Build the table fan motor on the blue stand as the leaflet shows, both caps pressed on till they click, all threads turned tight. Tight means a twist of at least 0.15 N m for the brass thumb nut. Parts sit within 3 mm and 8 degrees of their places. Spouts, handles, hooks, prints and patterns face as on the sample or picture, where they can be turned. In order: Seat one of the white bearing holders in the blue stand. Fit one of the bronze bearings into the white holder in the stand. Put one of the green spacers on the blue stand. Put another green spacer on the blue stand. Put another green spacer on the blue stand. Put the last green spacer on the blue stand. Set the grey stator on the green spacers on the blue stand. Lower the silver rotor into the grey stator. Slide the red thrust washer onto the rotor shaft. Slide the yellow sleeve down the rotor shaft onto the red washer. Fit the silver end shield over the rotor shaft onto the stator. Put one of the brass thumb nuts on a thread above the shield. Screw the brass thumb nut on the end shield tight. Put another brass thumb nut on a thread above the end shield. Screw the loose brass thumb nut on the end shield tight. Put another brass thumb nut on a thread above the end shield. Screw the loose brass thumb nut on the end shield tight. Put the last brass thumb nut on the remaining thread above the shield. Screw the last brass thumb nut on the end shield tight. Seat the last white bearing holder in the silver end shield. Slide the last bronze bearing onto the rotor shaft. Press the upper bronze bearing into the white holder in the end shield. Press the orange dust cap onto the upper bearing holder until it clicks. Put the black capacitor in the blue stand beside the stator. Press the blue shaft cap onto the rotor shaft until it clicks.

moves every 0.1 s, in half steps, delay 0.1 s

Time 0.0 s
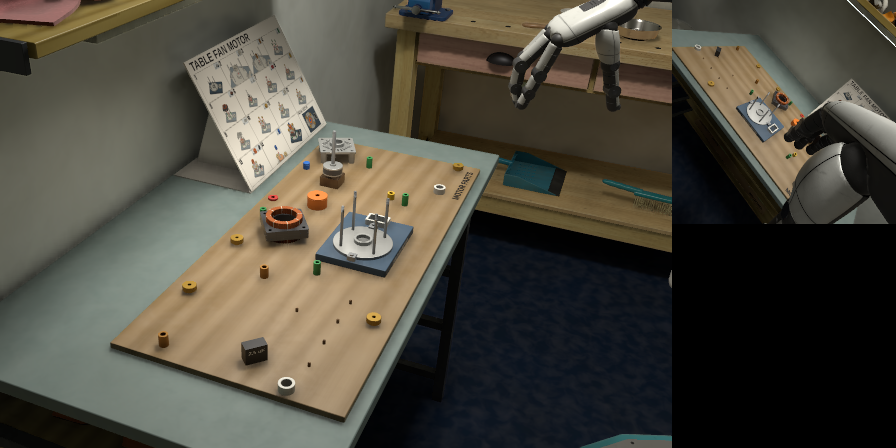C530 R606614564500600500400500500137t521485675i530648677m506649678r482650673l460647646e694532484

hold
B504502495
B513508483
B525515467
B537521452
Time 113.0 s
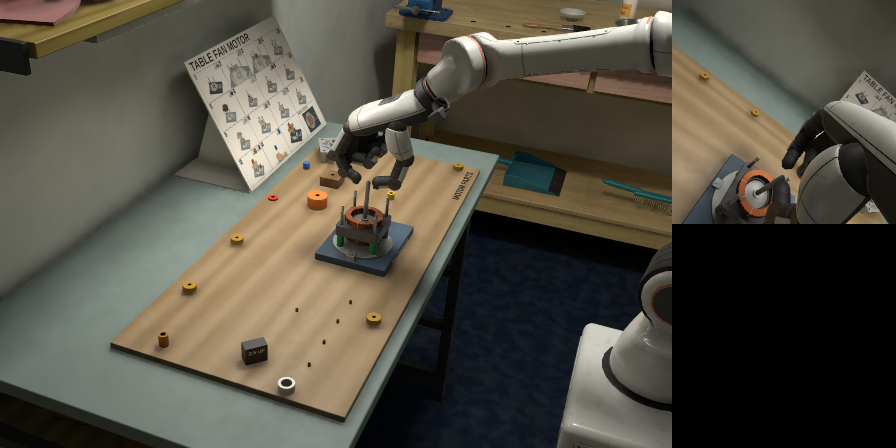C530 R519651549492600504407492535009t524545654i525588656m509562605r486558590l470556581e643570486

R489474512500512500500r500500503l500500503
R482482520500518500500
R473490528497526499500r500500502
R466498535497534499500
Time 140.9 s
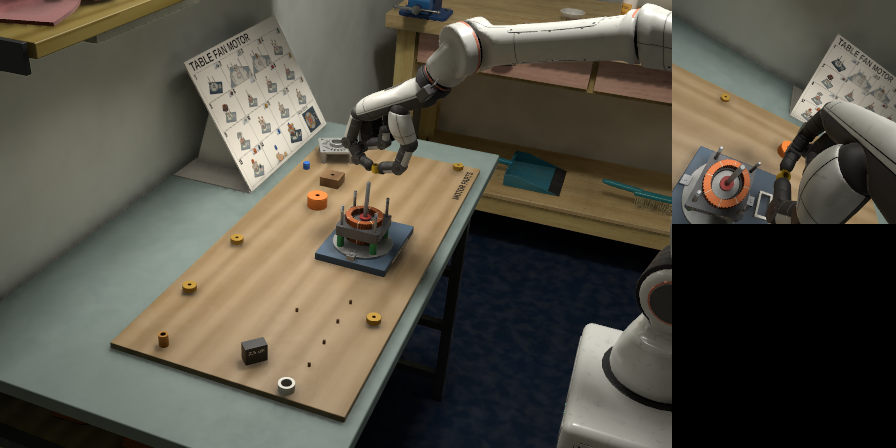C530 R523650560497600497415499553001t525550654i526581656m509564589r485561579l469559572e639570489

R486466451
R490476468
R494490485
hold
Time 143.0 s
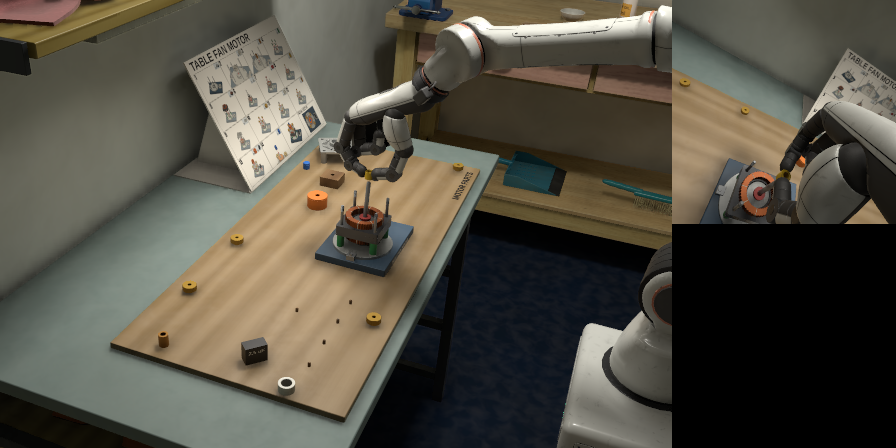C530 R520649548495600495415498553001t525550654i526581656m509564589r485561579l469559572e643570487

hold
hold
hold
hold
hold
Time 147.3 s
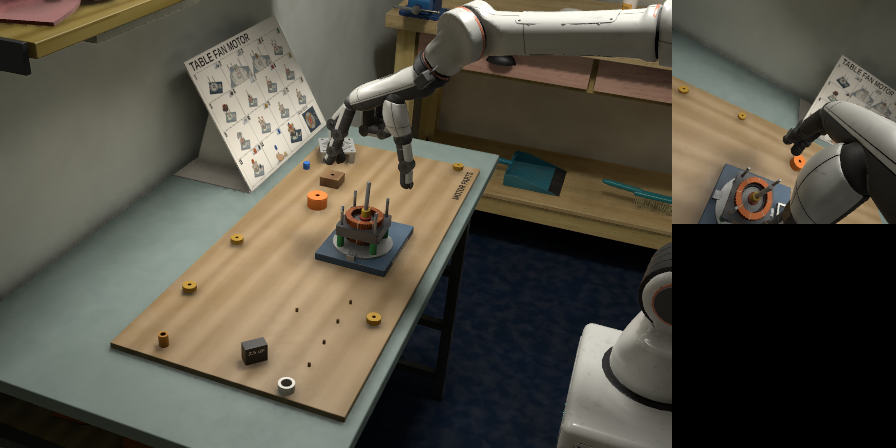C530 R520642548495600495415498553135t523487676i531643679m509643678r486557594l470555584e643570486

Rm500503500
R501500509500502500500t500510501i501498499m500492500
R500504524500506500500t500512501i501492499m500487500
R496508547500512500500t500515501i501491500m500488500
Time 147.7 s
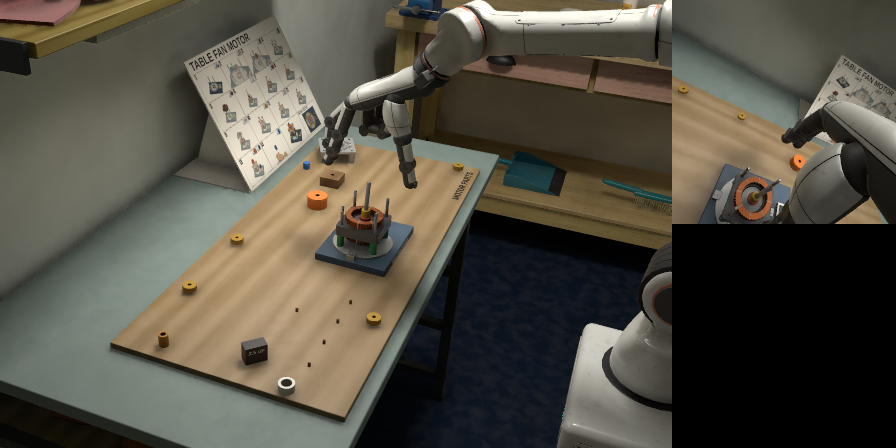C530 R520642549495600495415498553137t522487676i533644678m509647678r486557594l470555584e643570486

R491512569500518500500t499512500i500490499m500488500
R490516584502522499500t499513500i500488500m500488500
R488518593502524499500t500506500i500489500m500488500
R487518598503524498500t500506500i500494500m500495500
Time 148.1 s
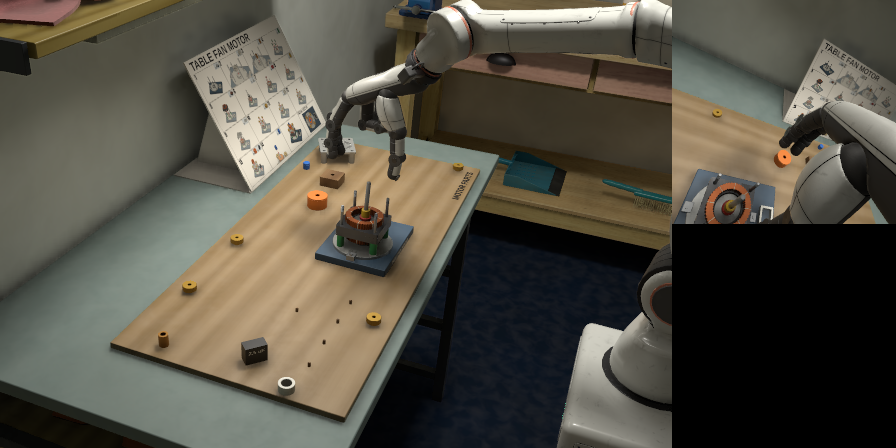C530 R518645562495600496422499563104t521505677i534630678m509630678r486557594l470555584e636570491

R489520600503526498500t501500500i500499500m500500501
R489520600504526499500t500504500i500499500m500499500r500500499
R489518600504526499500t500501500i500498500m500497500r500500501
R489518600504526499500t500502500i500498500m500498499r500500499
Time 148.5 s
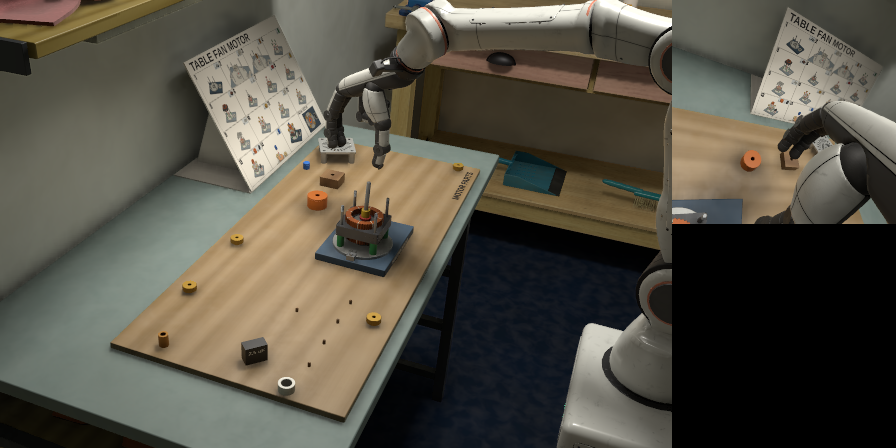C530 R515649584496600497436500577095t522509677i534624678m509625678r486557594l470555584e624573501

R489518600504528499500t500506500i500496500m500497500r500500498l500501498
R489520600504528499500t500502500i500499500m500499500r500500499l500501500
R487518601504526499500t499500500r500500501l500500501
R487518598504526499500t500497500i500501500
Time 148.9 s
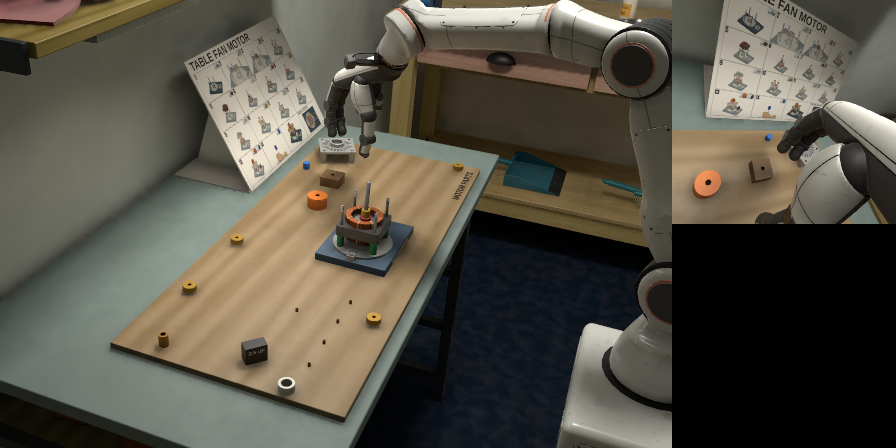C530 R512654608497600498454500589087t522513677i534621678m509622678r486557592l469556584e609581516

R489518600504526499500t500498500
R487518598503526498500l501500500
R489518600503526498500
R487518594506524498500
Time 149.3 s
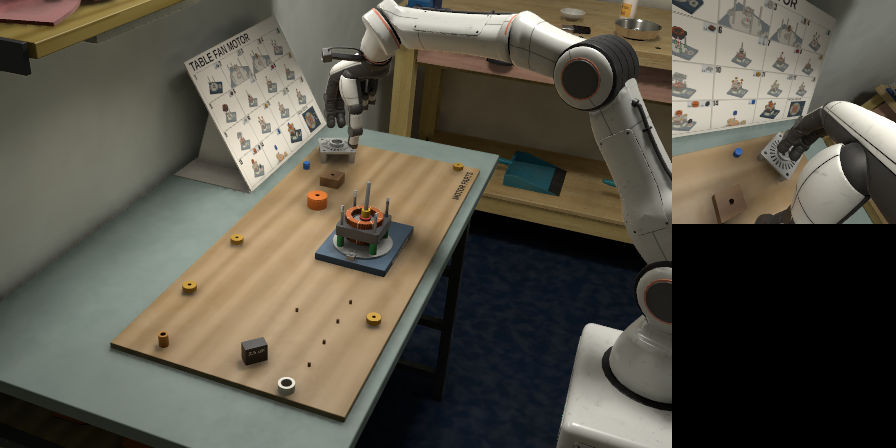C530 R510658627498600499470500595089t521511677i534621678m509622678r486557594l469555585e600590527

R489514583506522498500
R490510570504520499500
R493508553503514501500
R495506532503508501500
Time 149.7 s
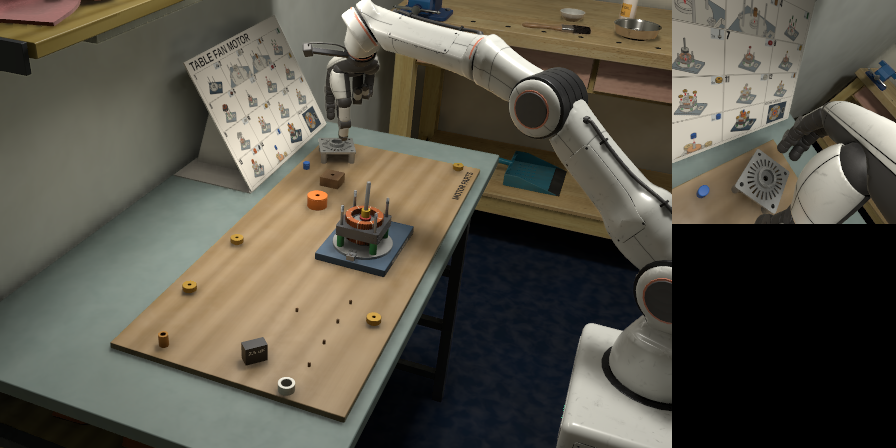C530 R507662648500600501488499599089t521511677i534621678m509622678r486557594l470555585e588613542

R499500513
hold
hold
hold
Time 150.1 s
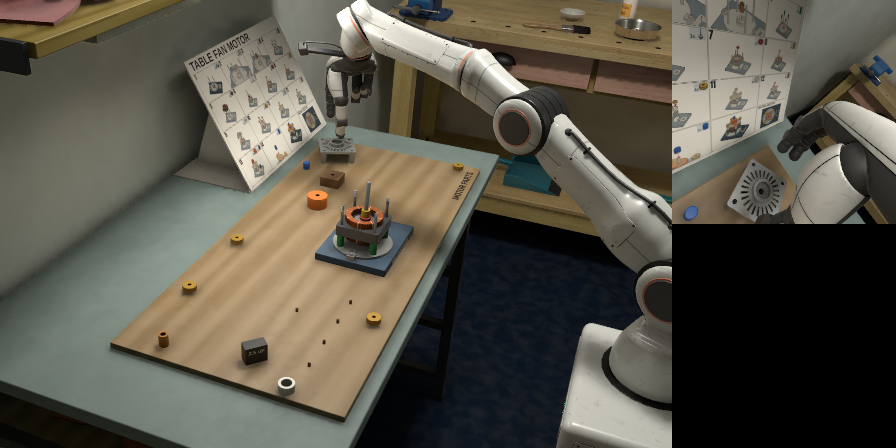C530 R507663651499600501490499600089t521511677i534621678m509622678r486557594l470555585e587616544

R499498498
hold
R501510497
R502526496
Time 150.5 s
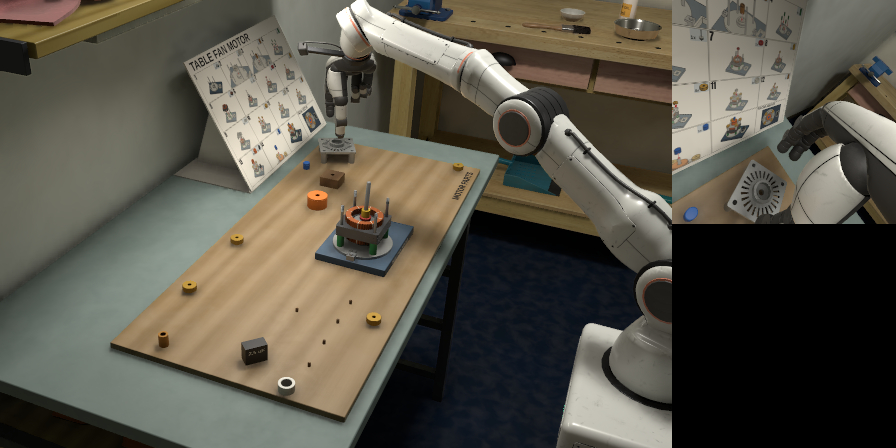C530 R506663651499600502490498599089t521511677i534621678m509622678r486557594l470555585e587617544

R502544496
R502554499t500502500i500498500m500498500
R502550499t500505500i500495500m500495500
R502536499
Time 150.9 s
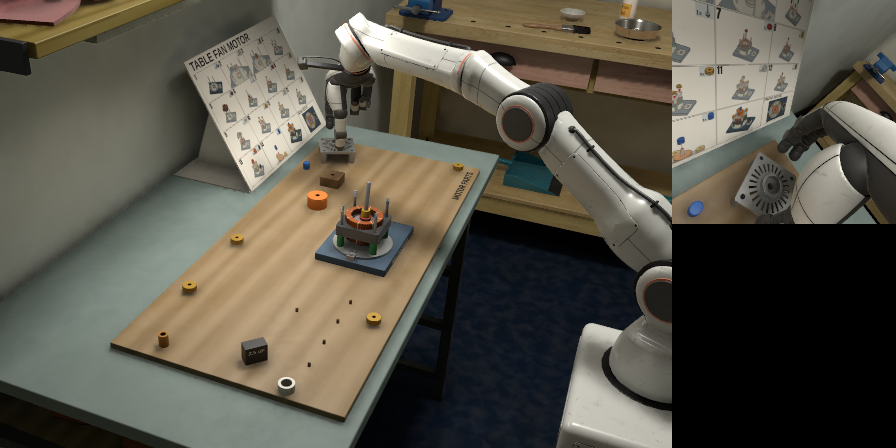C530 R506672650500600502490498599089t521511677i534621678m509621678r486557594l470555585e587614543

R502516499t500505500i500495500m500495500
Rt500504500i500495500m500495500
Rt500499500i500495500m500495500
Rt500502500i500499500m500499500
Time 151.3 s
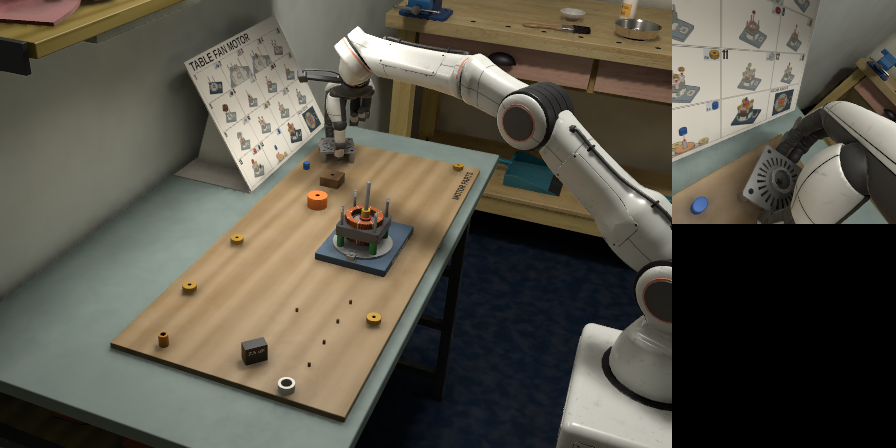C530 R506677651499600502490498599079t521515677i534615678m509615678r486557594l470555585e588614543

Rt500510500i500497500m500497500r500500497l500500497
Rt501519499i499495500m500495499r500500496l501500496
Rt501520498i499493499m500493498r500500496
Rt501519498i499490499m500491498r500500496l501501496
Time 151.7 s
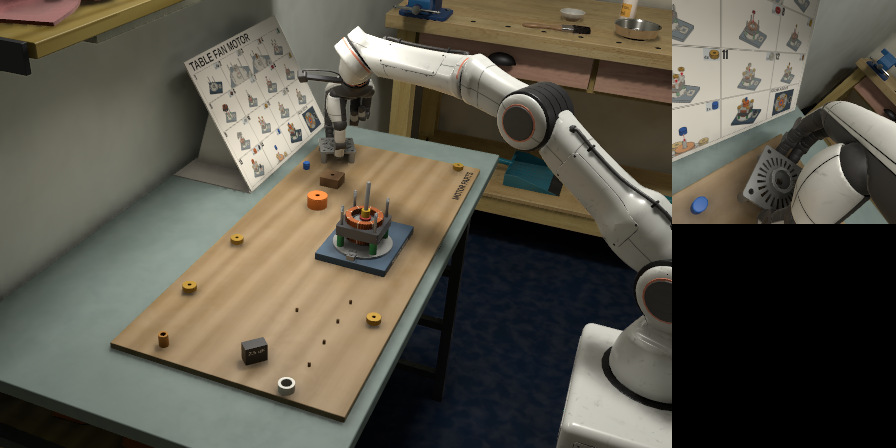C530 R506677651499600502490498599077t521517677i534615678m509615678r486557591l470555582e588614543

Rm500490498r500500496
Rr500501496l501501496
Rr500501496l500501497
hold
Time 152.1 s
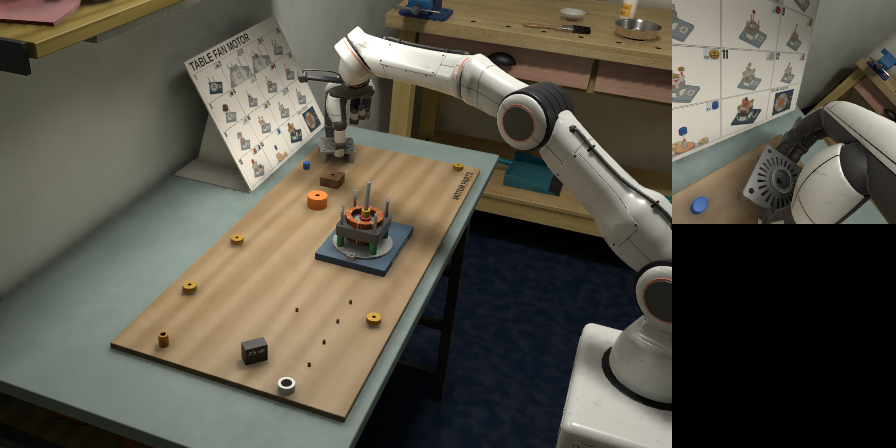C530 R506677651499600502490498599076t521518677i534615678m509615678r486557585l470557577e588614543

R501498497r500501496l500501497
hold
Rr499501497l500501497
R501498497
